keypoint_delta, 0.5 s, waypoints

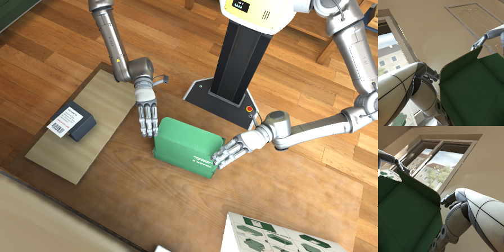R -58 785 392, 11 62 -78, 10 -78 -61, 104, tips 8 -12 132, 25 112 135, 7 112 135, -11 113 132. L 177 784 292, -64 62 -45, 51 79 35, 103, tips 9 9 133, 25 -108 136, 7 -112 136, -11 -113 132. Base. Camera 989, 8 88 46, 100 -9 0

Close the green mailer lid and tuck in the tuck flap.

R534504481507500507510512507t501507502i500498500m500499500r500500500 L464503512502500507498512511t500497501i500497499m500501500r500502500 B500500500
